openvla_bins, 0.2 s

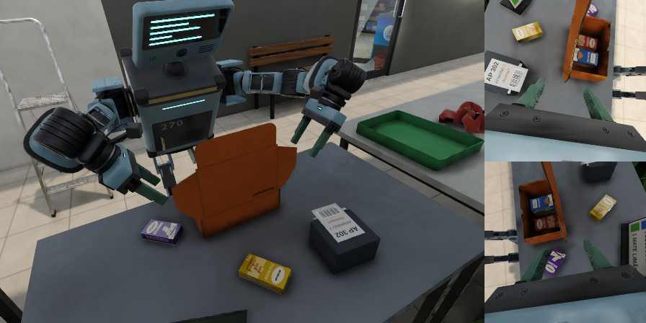R -190 62 596, 57 53 63, 44 45 -78, 69. L 172 -44 742, -47 84 26, -42 -47 77, 75. Base. Camera 572, -6 -84 -54

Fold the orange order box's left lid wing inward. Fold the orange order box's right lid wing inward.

139 136 140 129 127 128 68 121 142 133 128 127 127 81 128 128 128
